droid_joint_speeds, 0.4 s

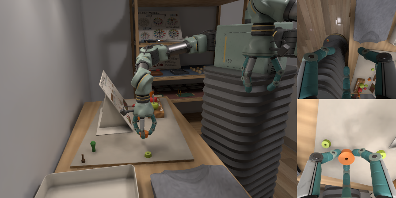R joints 81 20 -100 78 -123 90 -20, 557 -94 882, 1 0 -100, -60 -80 0, 35, tips 0 -25 146, 22 13 146, -22 13 147. L joints 96 58 -69 132 -121 136 36, 347 262 1140, 0 0 -100, 98 17 0, 66, tips 0 41 146, 36 -21 146, -35 -20 146. Torso joints 428. Base. Camera 948 644 1306, -47 -83 -30, -87 50 -3

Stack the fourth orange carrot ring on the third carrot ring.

[0.33, 0.48, 0.01, 0.70, 0.07, 0.23, 0.08, 0.86, 0.000, 0.000, 0.000, 0.000, 0.000, 0.000, 0.000, 0.000, 0.000, 0.00, 0.00, 0.00, 0.00, 0.00, 0.00, 0.00, 0.54, 0.000, 0.000, 0.000, 0.000, 0.000, 0.000, 0.000, 0.000, 0.000, 0.000, 0.000, 0.000, 0.000]
